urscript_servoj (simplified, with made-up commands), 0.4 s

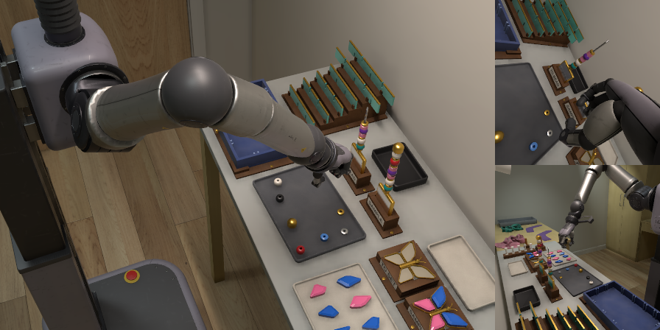R joints 158 41 -11 121 -46 -2 -11, 454 -258 152, 1 0 -100, 94 35 1, 14, tips 14 21 90, 14 58 92, 6 37 63, -8 33 55. Torso joints 811. Base. Camera -2 -937 1088, 26 61 -75, 92 -39 0
servoj([2.7563, 0.7180, -0.1966, 2.1126, -0.8036, -0.0280, -0.1923])
rq_move(211)
set_thumb([0.014, 0.021, 0.090])
set_index([0.014, 0.058, 0.092])
set_middle([0.006, 0.037, 0.063])
set_ring([-0.008, 0.033, 0.055])
set_torso([0.811])
set_base([0.000, 0.000, 0.0000])

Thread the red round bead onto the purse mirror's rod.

servoj([2.9969, 1.1859, -0.4146, 2.0507, -0.8716, -0.3379, -0.7916])
rq_move(212)
set_thumb([0.014, 0.020, 0.090])
set_base([0.000, 0.000, 0.0001])
